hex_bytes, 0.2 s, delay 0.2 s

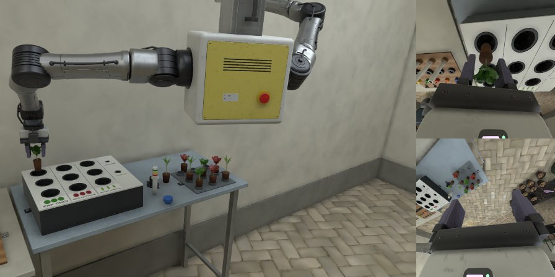R 182 52 1674, 0 100 0, 96 0 29, 94. L -634 518 1184, -1 100 0, 93 1 37, 39. Base. Camera 706, 2 33 94, 100 -7 0

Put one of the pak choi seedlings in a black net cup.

8008008008008008000008097FE8D17E47FE80196F800800800
